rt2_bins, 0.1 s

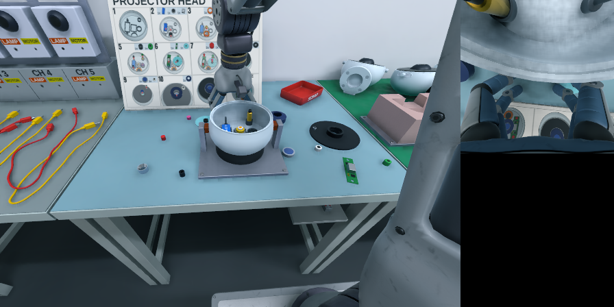R 791 149 781, 10 2 -99, -20 98 0, 56, tips 19 -35 146, 18 37 147, -18 35 147, -18 -35 146. Base. Head -4 43. Camera 317 184 1071, 73 -5 -68, -7 -100 0

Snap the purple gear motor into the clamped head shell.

0 128 128 127 128 128 128 159 128 123 129 128 136 130 128 136 130 128 120 130 128 128 128 128 128
